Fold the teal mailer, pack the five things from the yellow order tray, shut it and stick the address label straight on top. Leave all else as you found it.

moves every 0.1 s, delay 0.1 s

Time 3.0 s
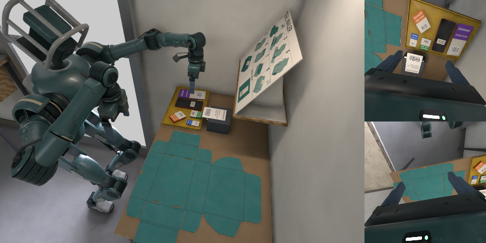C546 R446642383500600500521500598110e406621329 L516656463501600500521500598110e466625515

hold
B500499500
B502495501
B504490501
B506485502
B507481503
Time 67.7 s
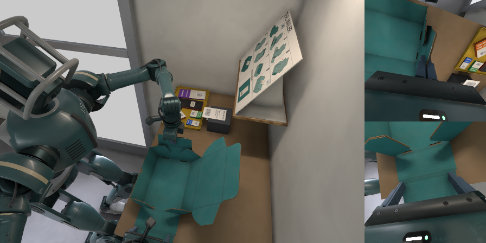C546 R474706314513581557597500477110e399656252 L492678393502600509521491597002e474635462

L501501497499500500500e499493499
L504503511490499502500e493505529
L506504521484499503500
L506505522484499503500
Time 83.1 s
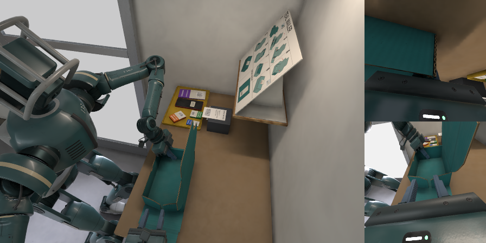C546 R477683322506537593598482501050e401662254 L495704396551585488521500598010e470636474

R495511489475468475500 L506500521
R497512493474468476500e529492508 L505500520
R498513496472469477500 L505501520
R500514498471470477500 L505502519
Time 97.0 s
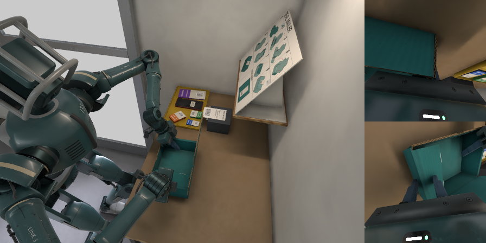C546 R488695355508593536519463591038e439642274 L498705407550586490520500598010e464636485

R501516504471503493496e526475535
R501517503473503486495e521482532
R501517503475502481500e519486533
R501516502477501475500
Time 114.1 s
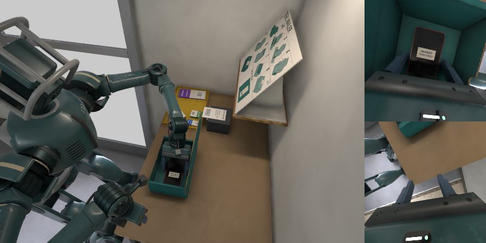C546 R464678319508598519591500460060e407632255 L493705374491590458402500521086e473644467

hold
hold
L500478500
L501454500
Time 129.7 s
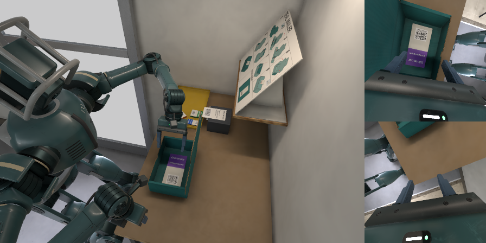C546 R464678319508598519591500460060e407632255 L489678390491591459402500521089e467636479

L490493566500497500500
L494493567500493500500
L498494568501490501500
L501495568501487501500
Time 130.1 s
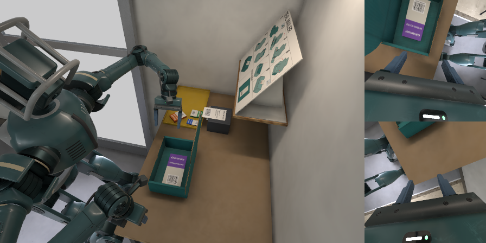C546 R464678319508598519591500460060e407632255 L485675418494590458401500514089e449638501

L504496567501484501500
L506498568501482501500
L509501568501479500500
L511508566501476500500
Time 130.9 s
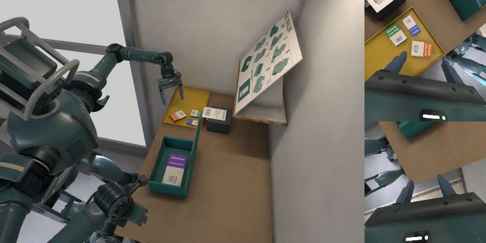C546 R464678319508598519591500460060e407632255 L491686466520591463412499452089e413644517

L500540502
L500515500
L500501499
hold
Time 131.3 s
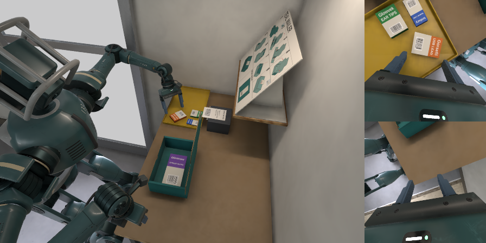C546 R464678319508598519591500460060e407632255 L492700467521591464414499448089e411644518

hold
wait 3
L504501494500499500500
L508501488
L510502484
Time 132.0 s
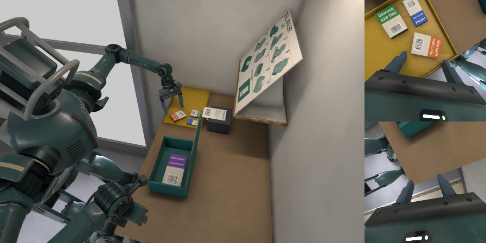C546 R464678319508598519591500460060e407632255 L493700466522591464415499447089e413645517

L510502485
L508504488
L506507492
L503510496
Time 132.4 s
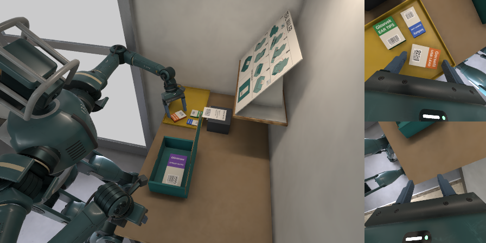C546 R464678319508598519591500460060e407632255 L496702460522591464415499447089e419645516

L501511497
L500507498
hold
L500501500
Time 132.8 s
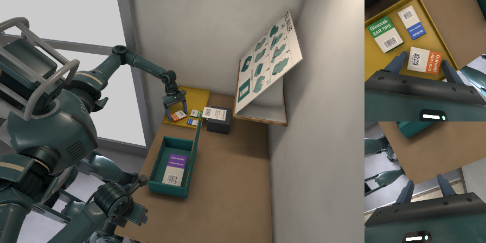C546 R464678319508598519591500460060e407632255 L497705459522591464415499447089e420645516

L500501500500500500491
hold
hold
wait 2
L500501500500500500491
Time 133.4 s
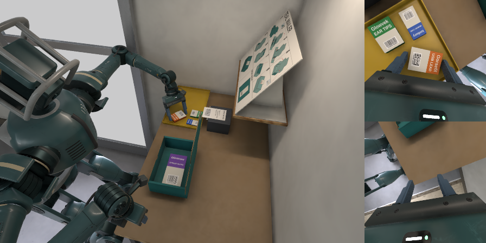C546 R464678319508598519591500460060e407632255 L497705459522591464415500447081e420645516

hold
L500501500500500500491
hold
L500501500500500500491
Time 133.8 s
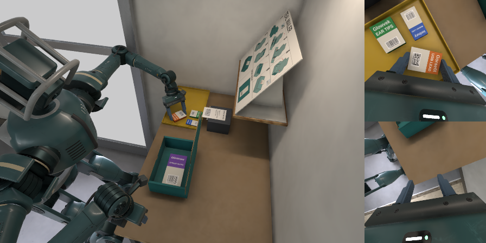C546 R464678319508598519591500460060e407632255 L497705459522591464415500447074e420645516

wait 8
L500494500
L500486500
L500471500
L499458500500502500500
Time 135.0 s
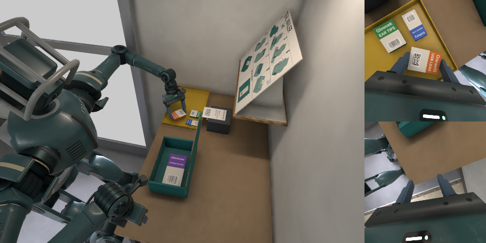C546 R464678319508598519591500460060e407632255 L497699459523591464415500447074e419645516

L496446498500509501500
L492442493500517501500
L486452476499526500500
L480469457499531500500
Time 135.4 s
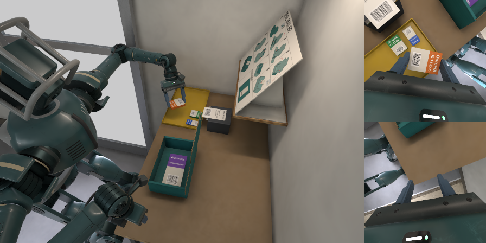C546 R464678319508598519591500460060e407632255 L494679457516591461407500462074e420644516

L481486443500529500500
L484497437500523500500e539495483
L488503436500518501500e542493479
L492504435499516500500
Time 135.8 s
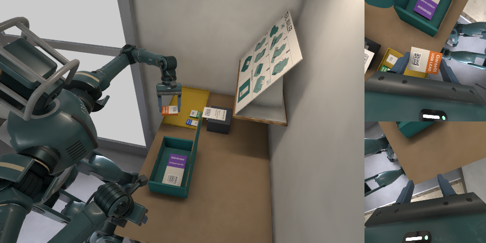C546 R464678319508598519591500460060e407632255 L486674430499591458400500503074e438641508

L495505435499515500500
L497506435499513500500
L501506435499507500500
L505507435e540497454
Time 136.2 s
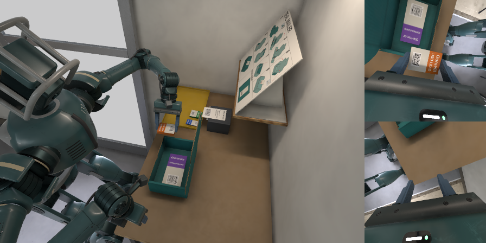C546 R464678319508598519591500460060e407632255 L484676406491591459402500520074e454640497

L509508435500500500500e537496449
L512507436500500499500e533497445
L515508436e528500443
L516508441e521501447
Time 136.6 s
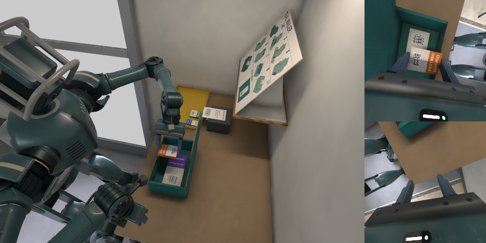C546 R464678319508598519591500460060e407632255 L489680375491591459402499522074e472639469

L511505463e511499467
L506502487
hold
L501500501
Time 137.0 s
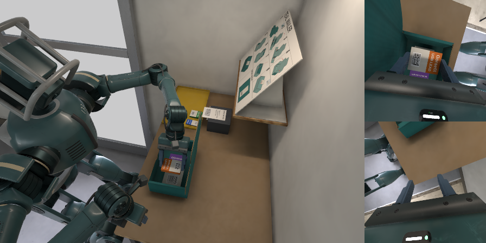C546 R464678319508598519591500460060e407632255 L491681366491591459402500521074e475639460

hold
hold
hold
L500517501
L500535501
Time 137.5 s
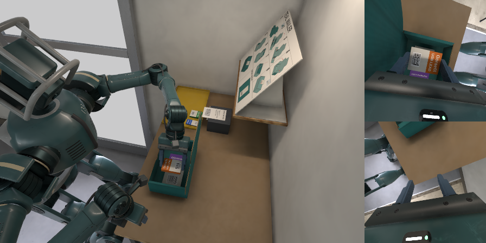C546 R464678319508598519591500460060e407632255 L491683365491591459402500521074e475640460

L499543501
L499537501
L499527500
L500517500500500500514
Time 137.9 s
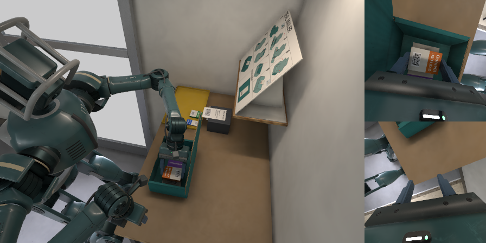C546 R464678319508598519591500460060e407632255 L491698366491591459402500521074e475646461

L501508500
hold
L500500500
hold
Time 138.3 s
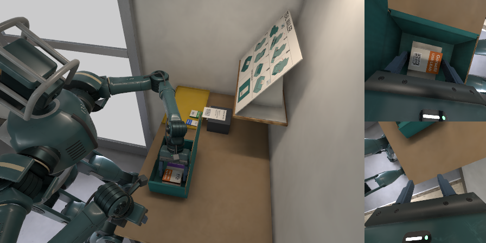C546 R464678319508598519591500460060e407632255 L491701366491591459402500521088e475649461

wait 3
L500477500
L500455501500500500474
L498449509
L495459520
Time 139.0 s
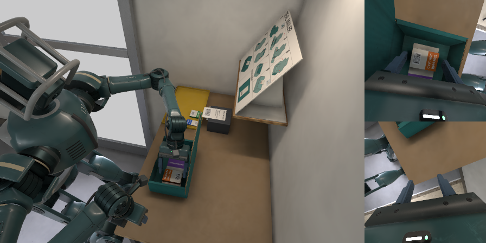C546 R464678319508598519591500460060e407632255 L491691366491591459402500521085e475645461

L490472540
L486484557e477494552
L487491567e468497560
L491493568500499501500
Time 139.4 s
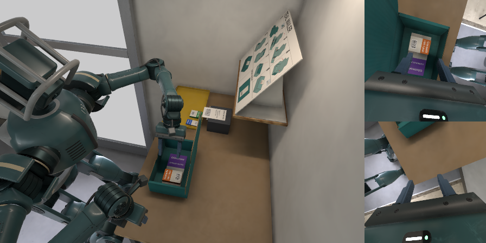C546 R464678319508598519591500460060e407632255 L487678385492591459402500521062e466639482

L496494569500494501500
L500494569500489500500
L504494570501482500500
L509495569501476501500
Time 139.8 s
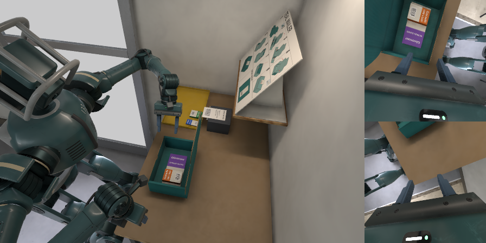C546 R464678319508598519591500460060e407632255 L486676410495590457401500512062e452640498

L515496569501471501500
L521497568500468500500
L526499566501464500500
L530503561501461500500
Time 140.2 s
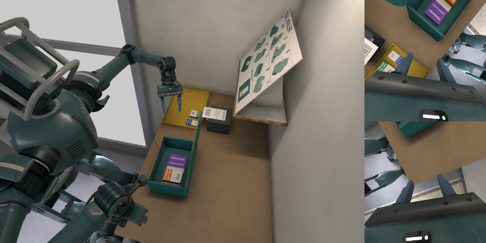C546 R464678319508598519591500460060e407632255 L493673442514590459406500467062e428642513

L532509552501459500500
L532516542501458500500
L530527530501458500500
L526538520501461500500
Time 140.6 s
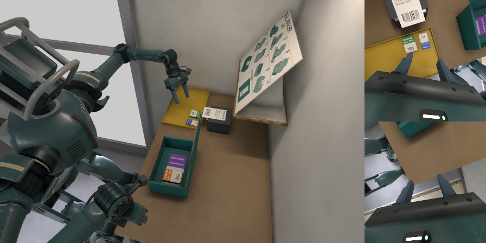C546 R464678319508598519591500460060e407632255 L506678463534591475441499419062e424643515

L519551510501472500500
L511558504500485499500e508505498
L505541500500495499500e504503499
L501516499e502501500
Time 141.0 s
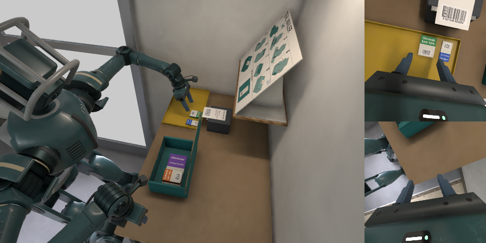C546 R464678319508598519591500460060e407632255 L513699467540591488472499404062e427645514

Le501500500
hold
hold
hold
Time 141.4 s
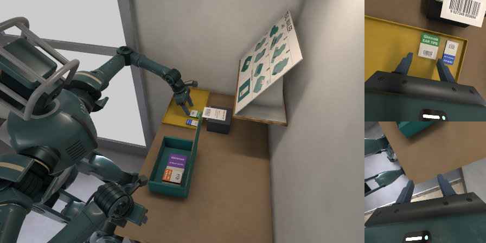C546 R464678319508598519591500460060e407632255 L513700467541591488472500404062e427645514

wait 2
L507501497
L514501494
L517502492500501500500
L516502493
